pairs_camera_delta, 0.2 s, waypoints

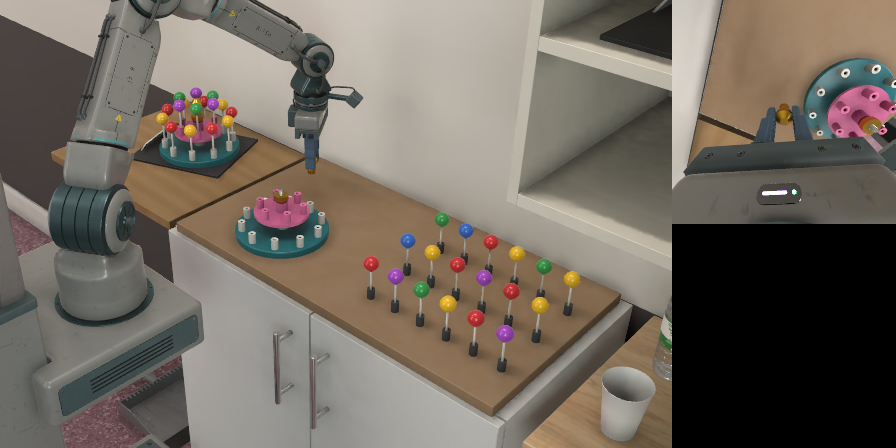R -48 -130 1822, -1 84 54, -16 53 -83, 22. Base. Camera 976, 1 -85 -53

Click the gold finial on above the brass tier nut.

position x=-9 y=+1 z=-24 rotation rx=+0.1 ry=-8.5 rz=-5.3 grip=-12
